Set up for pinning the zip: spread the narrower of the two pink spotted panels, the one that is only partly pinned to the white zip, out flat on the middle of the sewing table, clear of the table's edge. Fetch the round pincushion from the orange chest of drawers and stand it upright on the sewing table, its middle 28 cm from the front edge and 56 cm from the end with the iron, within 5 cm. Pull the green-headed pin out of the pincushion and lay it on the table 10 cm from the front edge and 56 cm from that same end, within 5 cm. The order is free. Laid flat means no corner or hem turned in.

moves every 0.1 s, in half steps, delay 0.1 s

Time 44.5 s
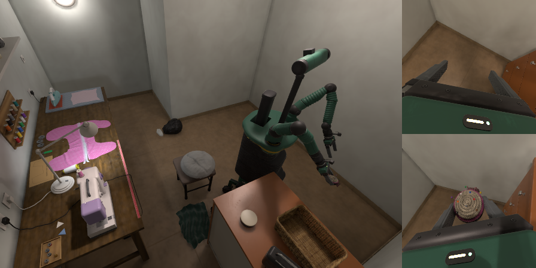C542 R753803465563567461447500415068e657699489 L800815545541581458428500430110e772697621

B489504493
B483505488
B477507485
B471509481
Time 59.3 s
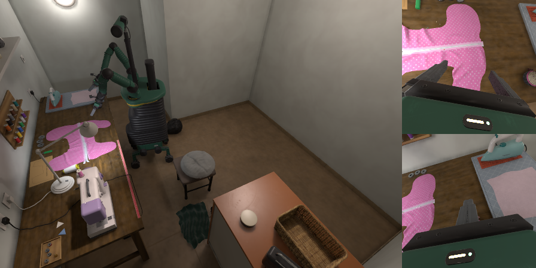C542 R185803753433567470459499591000e260698818 L225815669442581490483500598110e304697650

R529538506499506506540
R540556508497510509540
R548568509495512509540
R552572508496512511536
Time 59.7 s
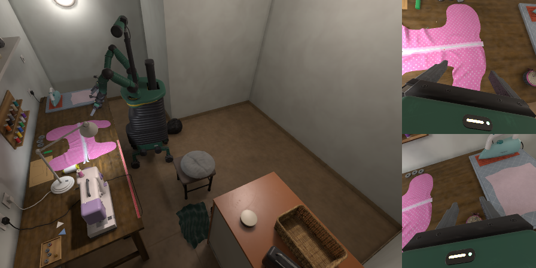C542 R191811755428564472463499593064e253708823 L226815669442581490483500599110e304697650

R554574508498512510500
R554576508498512510500
R552572508498512510500
R548564507497512509500e467616485
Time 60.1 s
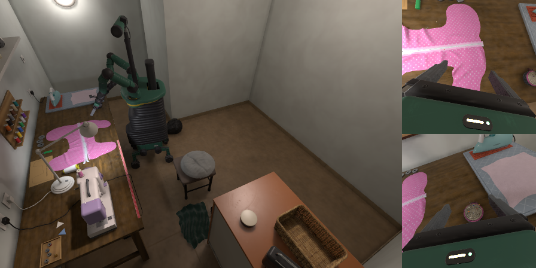C542 R201827757422558477472499596100e241733826 L225815669442581490483500599110e304697650

R537548507497510507500e479586483
R527534504499506506500
R514518502
hold
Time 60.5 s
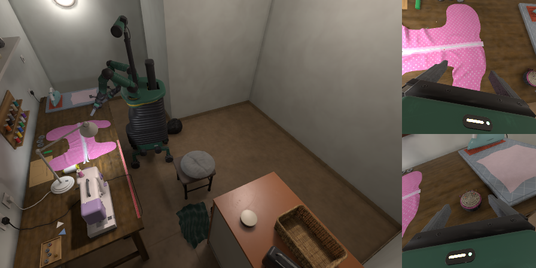C542 R209839758418554481478500598100e236752823 L225815669442581490483500598110e304697650

hold
hold
R492506499500500500497
R481518497498500500496
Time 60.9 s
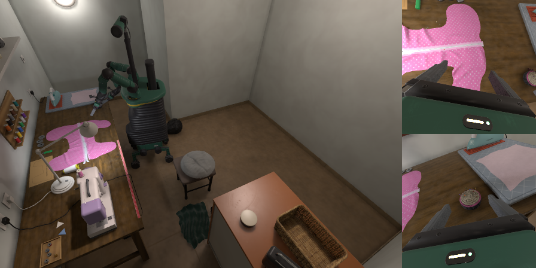C542 R210840758417553482478500598100e236754823 L225815669442581490483500598110e304697650

R471530494
R463536493500500500497
R463538493
R467534493
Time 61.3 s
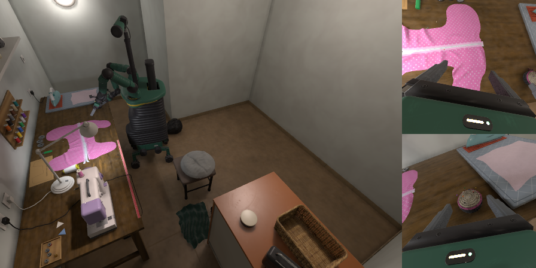C542 R202847757417553482478500598093e236757821 L225815669442581490483500598110e304697650

R471528494
R473522494
R477518495
R479516495500500500497
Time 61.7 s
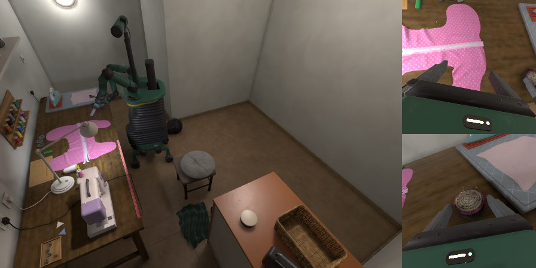C542 R196853755417553482478500598093e235761819 L225815669442581490483500598110e304697650

R481514497
R483510496
R490504498
R498500498
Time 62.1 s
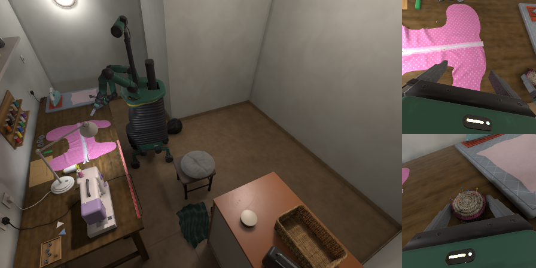C542 R191857754417553482478500598090e235763818 L225815669442581490483500598110e304697650

hold
R502496502500500500497
R502496502500500500496
hold
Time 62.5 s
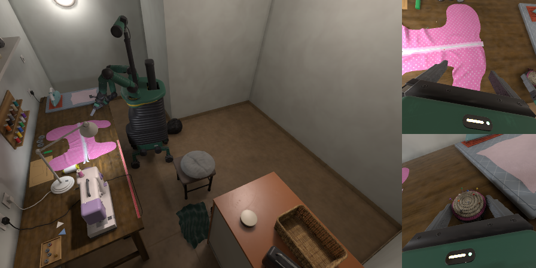C542 R191857754417553482478500598086e235763818 L225815669442581490483500598110e304697650

R502498500500500500497
hold
R502496500500500500497
hold
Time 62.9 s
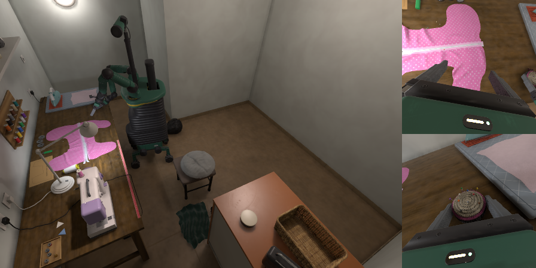C542 R191857754417553482478500598080e235763818 L225815669442581490483500598110e304697650

R502496500500500500497
hold
hold
R500498500500500500497
hold
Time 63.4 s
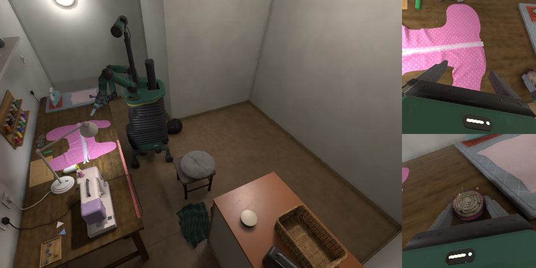C542 R191857754417553482478500598077e235763818 L225815669442581490483500598110e304697650

hold
R502498500500500500497
hold
hold
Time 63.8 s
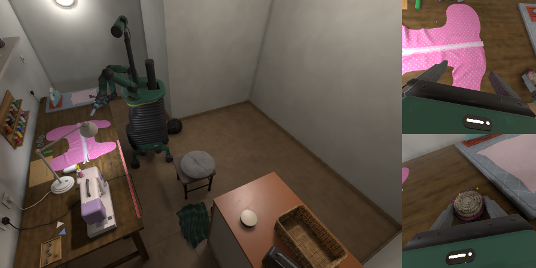C542 R191857754417553482478500598074e235763818 L225815669442581490483500598110e304697650

R502482500500500500497e497486494 L491496507500506502460
R500464500 L480496517501512504460
R495452493500494500500 L464496528503520508460
R488452486500488500500 L451496538504526512460
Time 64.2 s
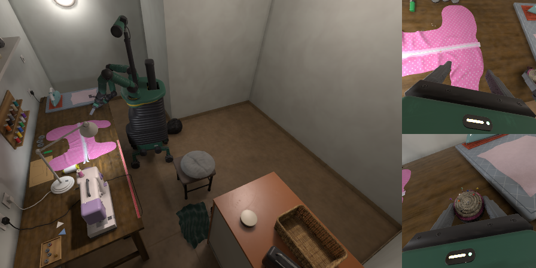C542 R191852754418553481478500598072e234760818 L222815672440580494489499599084e303698649

R478464473500478502497 L444496545504530514473
R470478464498472502496 L440494547504532514500
R468488460498468500508 L440494547504534514500
R466492459500466500508 L441494549504536514500
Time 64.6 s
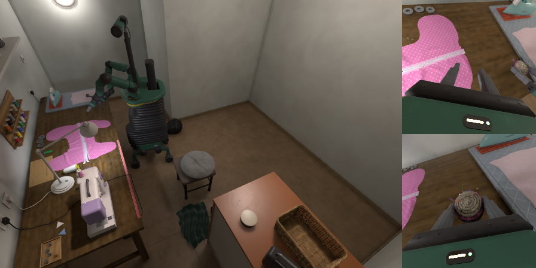C542 R186847748421553468462500593069e235751819 L210815681434574510511497599050e299705644

R468494458500464500500 L441494549504536516500
R468494458500464500500 L440494547504534516500
R468494458500464500500 L442494547504534514500
R468496458498464500500 L441494549504534514500
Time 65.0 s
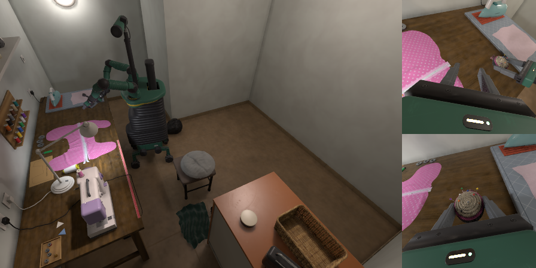C542 R178846738432553449440500580069e235748820 L196815691432568529536497593050e293715639

R470496460498464500500 L439498552504534516500
R470496460500464500500 L441504551504532516500
R471498458500464500500 L444518547504526512500
R472500460500466502500 L450532544503520510500
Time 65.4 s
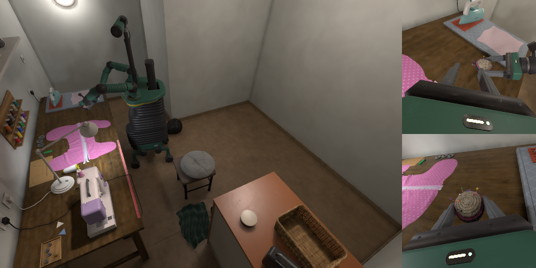C542 R171846729448553433421500561069e236753823 L183816701435560546557499582050e285728639

R469510470500470502500 L459544536503514506500
R473522480500476502500e546658495 L468548529
R485538492498486500500e537624476 L475550524500502502500
R496548499e524578472 L479550521
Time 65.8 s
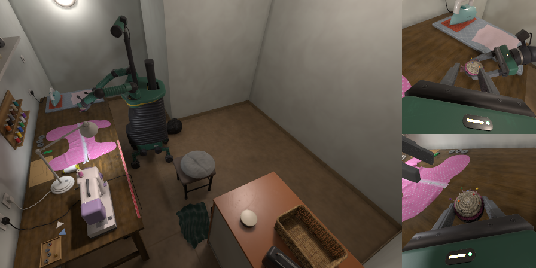C542 R165849722463553424410500543069e243780825 L174826709438558553564499577050e277742642

R504538497 L482544517
R504526499 L488532512
L495516505
R504502499
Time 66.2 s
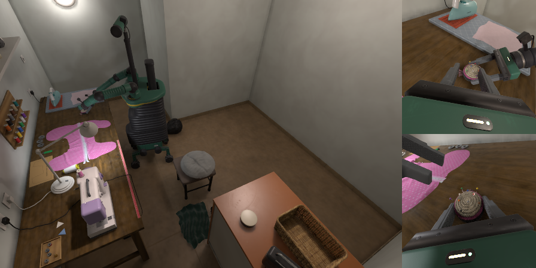C542 R165857722464552423410500543069e246792821 L171835712438558553564499577050e272751646

hold
hold
L490506503498500498462
L479518509495500495500
L472524512493500493500
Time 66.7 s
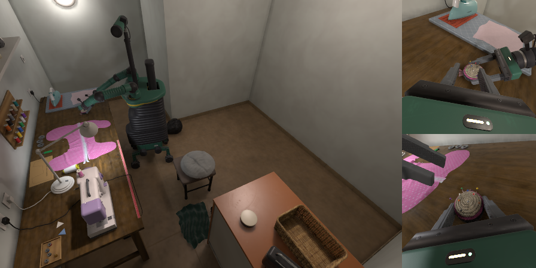C542 R165857722463552423410500543069e247792821 L170836712438558552564500577043e271752648

R502502500502498500500 L472526514493498493500
L478524515493498495500
R504502499 L486522514495500497500
L494520511
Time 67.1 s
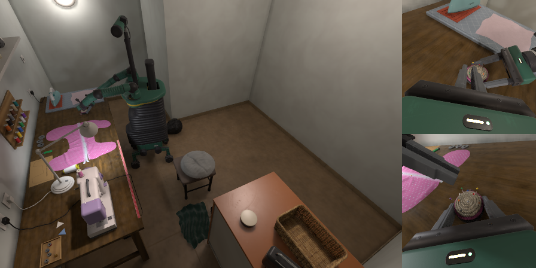C542 R165857722464552423409500542069e246792821 L164842715441563550564500577012e264753658

L497518509
L501514508
L503510506
hold
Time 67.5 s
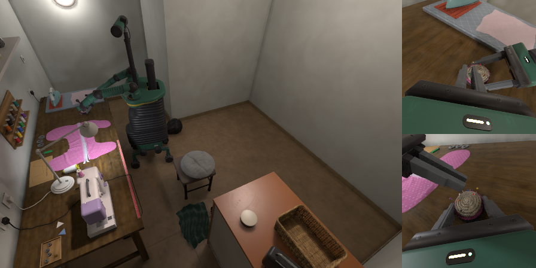C542 R165857722464552423409500542069e246792821 L163846718441564549564500577012e263756662

hold
hold
L502498500500500500488
hold
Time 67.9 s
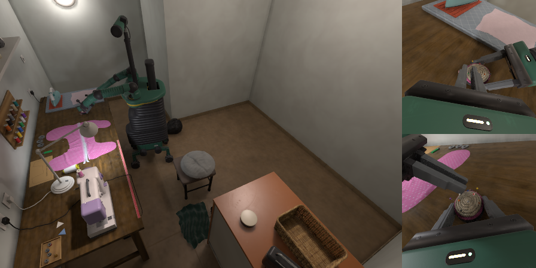C542 R165857722464552423409500542069e246792821 L163847718441564549564500577012e263757662

hold
L500496500
hold
hold
L499490496
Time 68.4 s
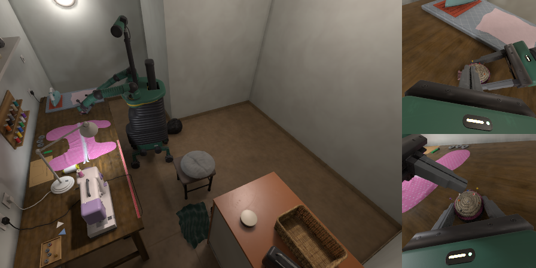C542 R165857723464552423409500543069e246792821 L163847718441564549564500577002e262757662

L499482492
L498476488
L499472482
L507464477
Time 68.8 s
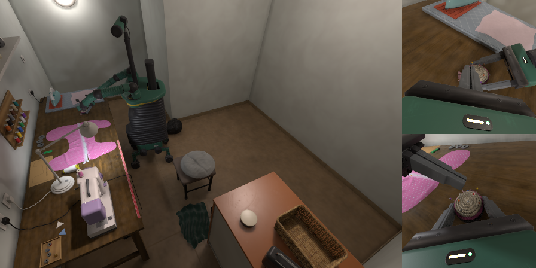C542 R165857722464552423409500542069e246792821 L163844718442564550565500576002e263755662

L514460474
L521462477
L519470481
L515482490
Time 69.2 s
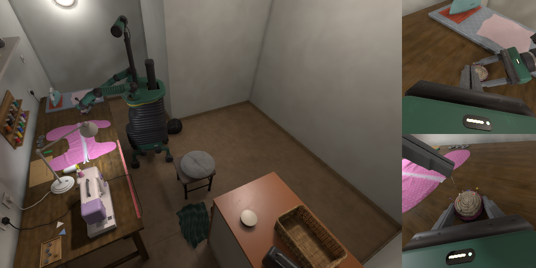C542 R165857722464552423409500542069e246792821 L166837713441564549564501577002e265748657

hold
hold
hold
R504502499502500500510 L517498504500498500500
R504502501502500500527 L538500509
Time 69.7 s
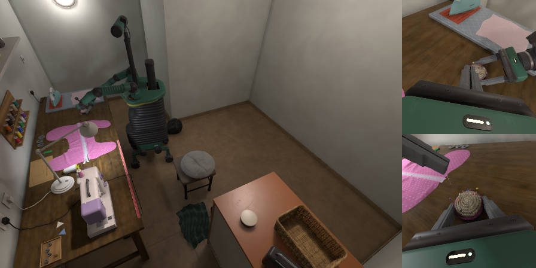C542 R165857722464552423409500542069e246792821 L167836712441564549564500577002e266746655

R505492505500500500500 L559502514
R508482513 L573502517500498500500
R513470522 L580502520
R517460532 L580504524
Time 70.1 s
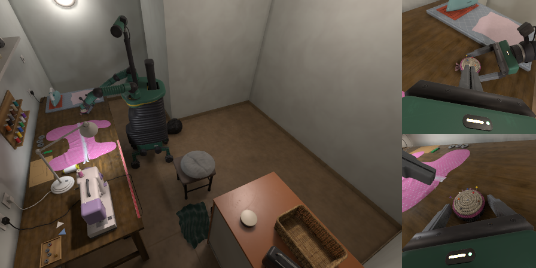C542 R166856724464552423409500542096e247791823 L177837714440564548563501578002e271744649

R518450540 L577506531502498500500e515504480
R519440546 L569506542e505504493
R509432547 L557506556500498500500e491510509
R497428545 L545506568500498498500
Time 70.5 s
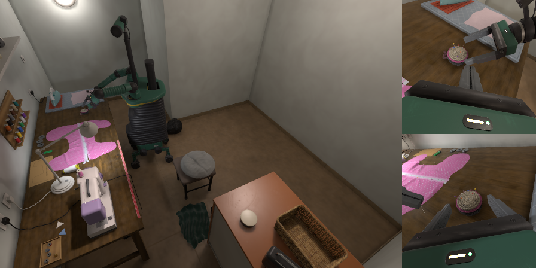C542 R169847732463552423410500543096e249782833 L193838721439564547561500579002e274744644

R478422542e505470521 L532506576500498498500
R465422540e502476512 L520508578500496500500
R461424536e494476503 L514510579
R458424532e490474498 L511514571500498500500
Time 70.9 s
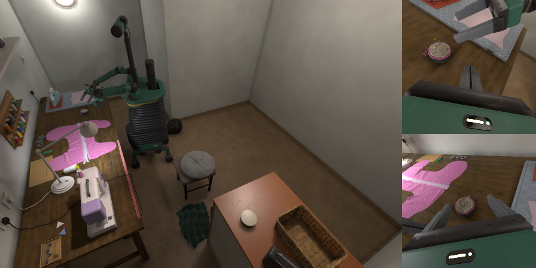C542 R165831741464553423410500543096e250775839 L200840737439564546560500580002e269747651

R460428528e487476494 L509526549
R463434526e489478494 L506538525
R474448518 L503540510
R484464513 L504534499
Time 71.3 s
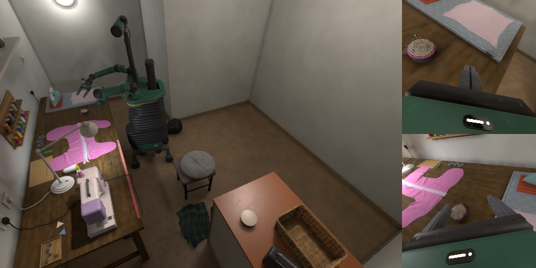C542 R156817748464553423409500542096e248769839 L201846748439565545559500581002e264754659

R493480505 L509524493
L513514490
L517510489
L518512487
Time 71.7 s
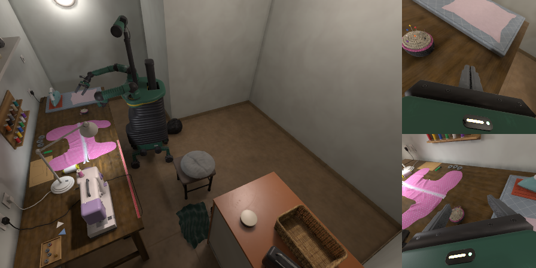C542 R153812750464553423409500542096e247767838 L202852748438564545559500581002e265760658

L517514489
L513516490
R502496500 L511516494500500500500
L509514495
